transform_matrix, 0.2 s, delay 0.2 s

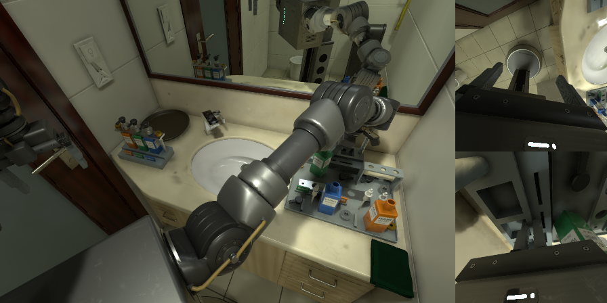R 205 -841 46, 22 14 -97, -56 83 0, 10. L 387 -23 343, 0 0 -100, 0 -100 0, 110. Base. Camera -101 -212 690, 62 -33 -71, -54 -84 -9
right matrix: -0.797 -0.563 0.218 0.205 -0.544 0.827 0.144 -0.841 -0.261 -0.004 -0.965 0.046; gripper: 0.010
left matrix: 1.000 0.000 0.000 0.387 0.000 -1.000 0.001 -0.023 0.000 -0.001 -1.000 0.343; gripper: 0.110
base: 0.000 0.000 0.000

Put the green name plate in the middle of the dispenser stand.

right matrix: -0.797 -0.562 0.219 0.204 -0.544 0.827 0.144 -0.840 -0.262 -0.004 -0.965 0.047; gripper: 0.020
left matrix: 1.000 0.000 0.000 0.386 0.000 -1.000 0.001 -0.023 0.000 -0.001 -1.000 0.343
